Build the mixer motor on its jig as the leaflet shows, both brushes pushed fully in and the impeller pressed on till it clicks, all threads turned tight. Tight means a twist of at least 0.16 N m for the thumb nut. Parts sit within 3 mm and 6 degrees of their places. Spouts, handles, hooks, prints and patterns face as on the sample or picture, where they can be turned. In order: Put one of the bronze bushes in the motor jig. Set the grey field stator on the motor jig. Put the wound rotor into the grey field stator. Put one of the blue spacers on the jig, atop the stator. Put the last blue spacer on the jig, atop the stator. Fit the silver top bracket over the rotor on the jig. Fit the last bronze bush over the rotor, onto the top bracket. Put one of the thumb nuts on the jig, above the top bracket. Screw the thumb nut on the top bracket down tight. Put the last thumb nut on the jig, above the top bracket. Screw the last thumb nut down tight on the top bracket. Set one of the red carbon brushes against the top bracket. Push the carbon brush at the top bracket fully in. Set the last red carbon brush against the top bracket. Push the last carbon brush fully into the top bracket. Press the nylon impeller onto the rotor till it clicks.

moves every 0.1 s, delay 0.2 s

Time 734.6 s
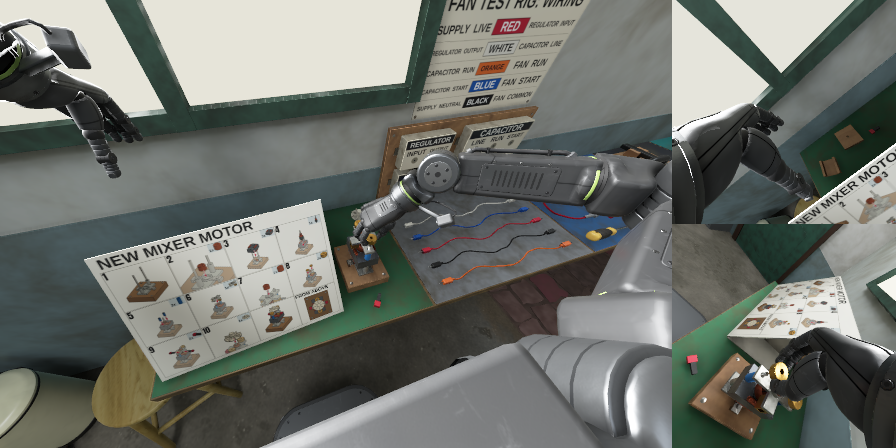C549 R521605327496599515404500471019t512525604i520556605m505555605r492535547l482535543e609548296 L423545321500600500531500405081t513510603i518411604m503410605r489410602l476412586e391505233

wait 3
R499499499
hold
hold
R499500499
hold
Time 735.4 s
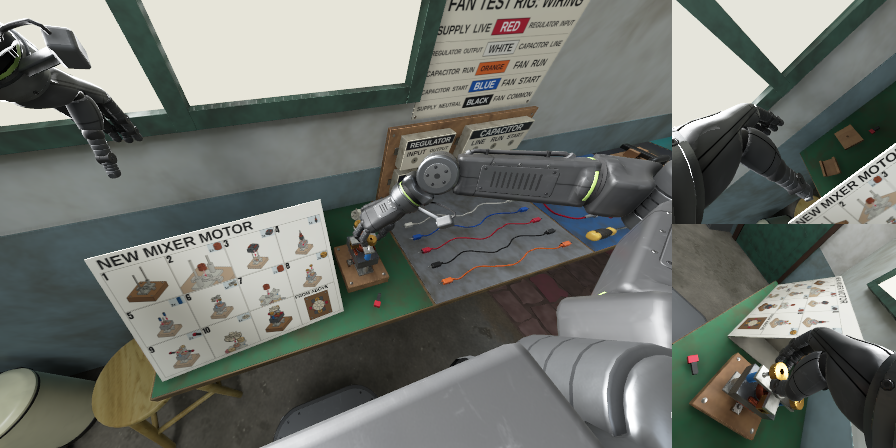C549 R521605327496599515404500471019t512525604i520556605m505555605r492535547l482535543e608548296 L423545321500600500531500405081t513510603i518411604m503410605r489410602l476412586e391505233

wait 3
R500500498499500501500
R501502498497500501500
R501504499
R500505499498500501500
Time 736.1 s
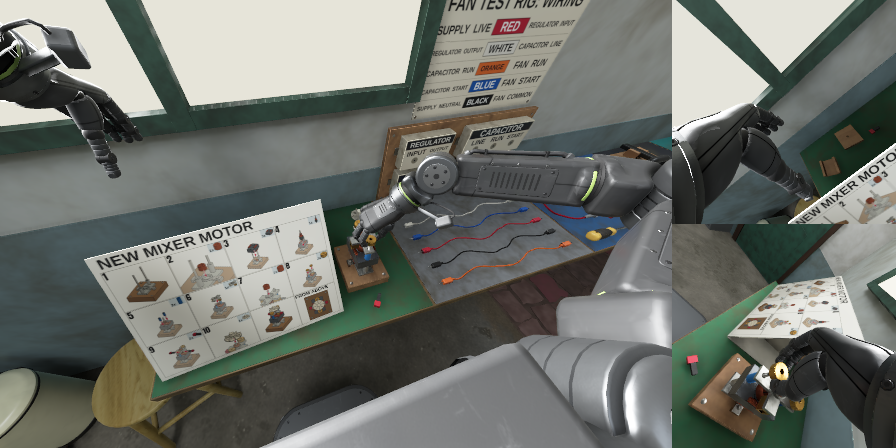C549 R520605327495599514404499471019t512525604i520556605m505555605r492535547l482535543e608548296 L423545321500600500531500405081t513510603i518411604m503410605r489410602l476412586e391505233

R500505499
R500505499
R500505499
R500505499
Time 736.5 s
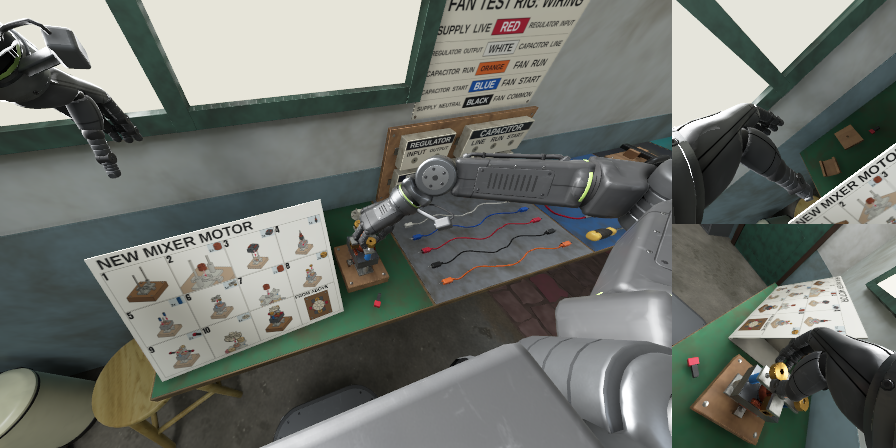C549 R521607327494599512404498471019t512525604i520556605m505555605r492535547l482535543e608549296 L423545321500600500531500405081t513510603i518411604m503410605r489410602l476412586e391505233

R500505499
R500504499
R500503499
hold
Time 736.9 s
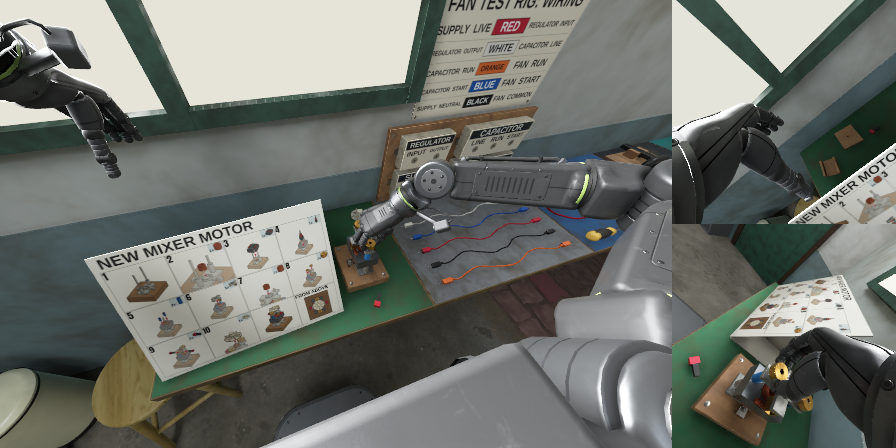C549 R521609327494599512404498471019t512525604i520556605m505555605r492535547l482535543e608549297 L423545321500600500531500405081t513510603i518411604m503410605r489410602l476412586e391505233

Rt502511498i499494499r499501499
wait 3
R500500499500501500500t500505498i500497499m500497499
R500500499500502500500t500500499i500500499m500499500
Rt500499500i500501500m500501500
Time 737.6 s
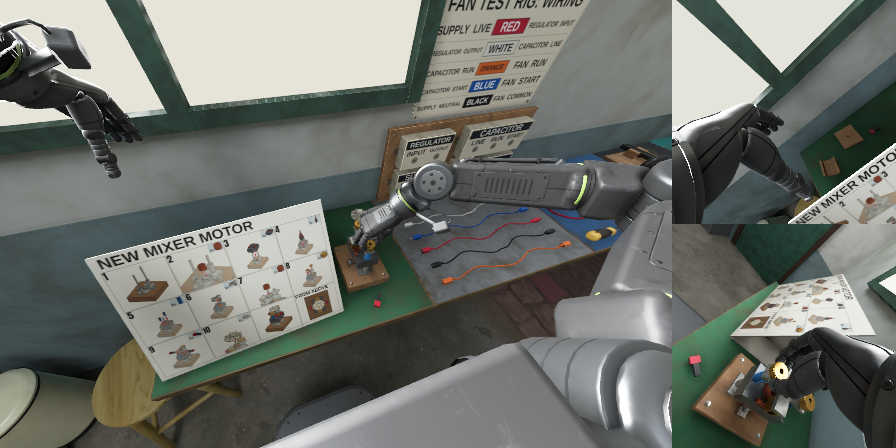C549 R521610327494599512404498471019t513525605i520557605m505555605r491536547l482535543e608550297 L423545321500600500531500405081t513510603i518411604m503410605r489410602l476412586e391505234

R500499499500500500500t500499500i500502500m500502500
R500500499499496499500t500498500i500502500m500503500
R500500499497491498500t500497500i500503500m500503500
R499501500496487497500t500493500i500505500m500505500r500499503l500499503
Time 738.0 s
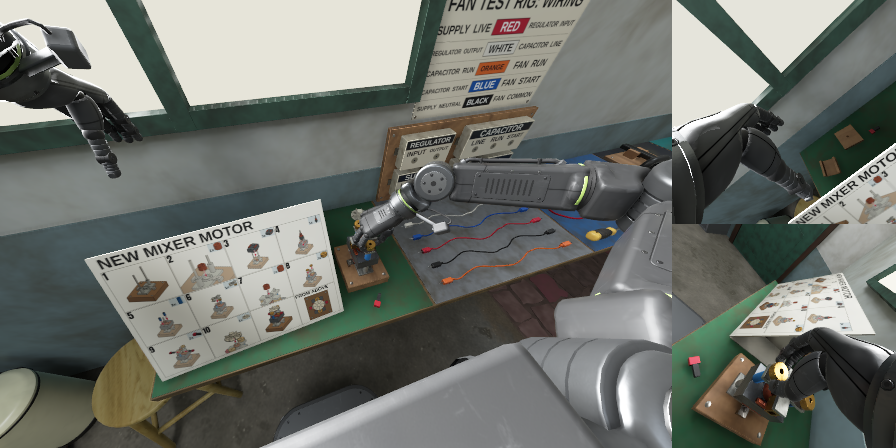C549 R521610327494599512404498472023t512523604i520559605m505557605r491536547l482535543e608550297 L423545321500600500531500405081t513510603i518411604m503410605r489410602l476412586e391505234

R499501500495484496500i500503500
R499501500495482496500r500498506l501498505
R499500499494482496500r500500503l500500503e480495519
R499501499495483496500r500500502l500500503
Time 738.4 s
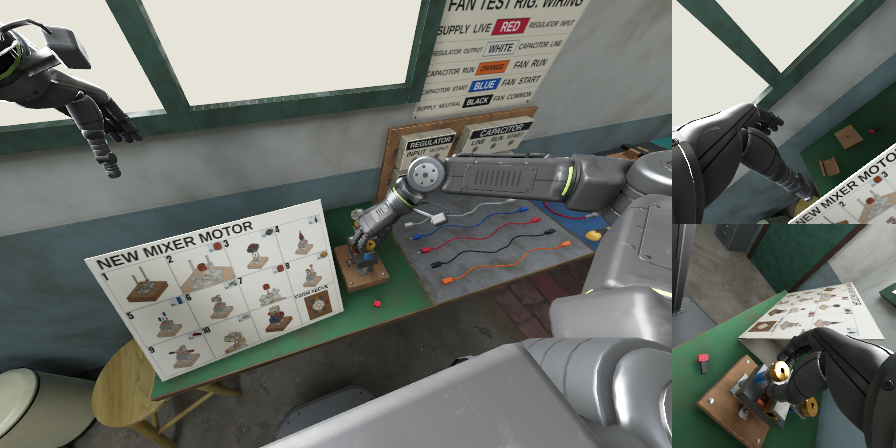C549 R521610327497600506410500456033t512516604i520562605m505562605r491535550l482534546e604549301 L423545321500600500531500405081t513510603i518411604m503410605r489410602l476412586e391505233

R500500498495485497500r500500502
R506500492497490498500
R512500487l501500501
R515499495r500500502
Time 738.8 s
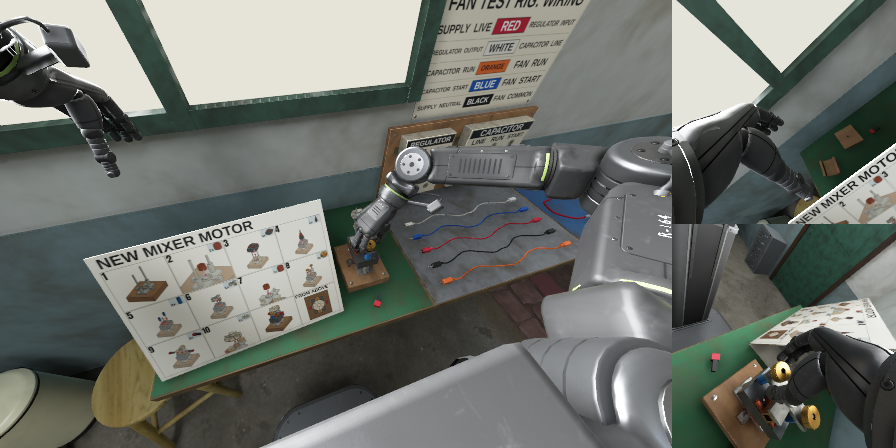C549 R521610326500600500419500441034t512516604i520562605m505562605r491534553l481534549e599548306 L424545321500600500531500405081t513510603i518411604m503410605r489410602l476412586e391505233

R513499508
R503499519
R492500522r500499501l500499501
R482501517m499492499
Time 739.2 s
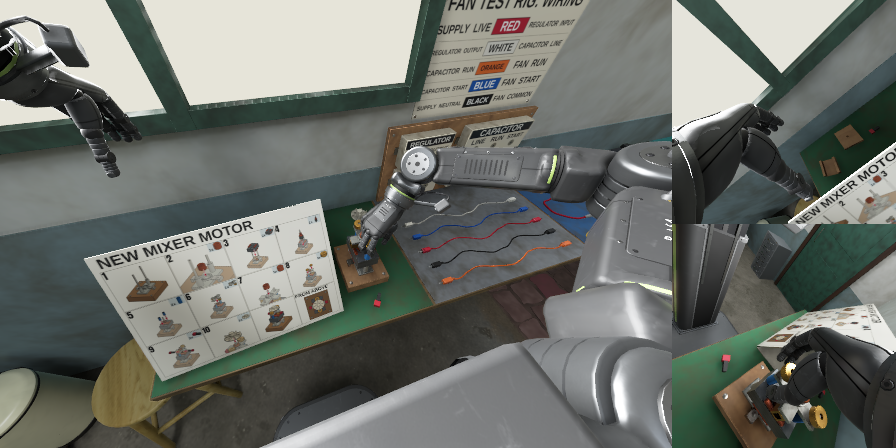C549 R524610327500600500420500440038t512516604i520562605m506569606r491534555l482534549e601548305 L423545321500600500531500405081t513510603i518411604m503410605r489410602l476412586e391505234

R477501509i499497500m499490499e480495516
R478501495i498493500e487494510
R484499482i498494500m500499500
R496499474i499499500m500502500
